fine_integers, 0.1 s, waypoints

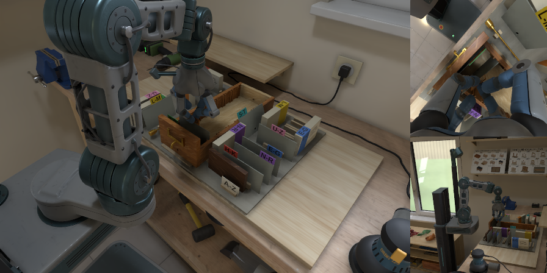R 405 -114 132, 0 0 -100, 99 -16 0, 0, tips 0 -9 157, 21 0 124, 0 7 156, -21 0 124. Base. Camera -105 -494 604, 63 42 -65, 57 -82 2
40510,-11423,13225,23876,20404,13,0,0,-884,15711,2084,0,12417,0,741,15638,-2084,0,12418,0,0,0

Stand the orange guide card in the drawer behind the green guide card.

40504,-11428,13272,23877,20386,27,0,0,-1784,15611,2079,0,12485,0,1441,15638,-2079,0,12485,-8,0,-10
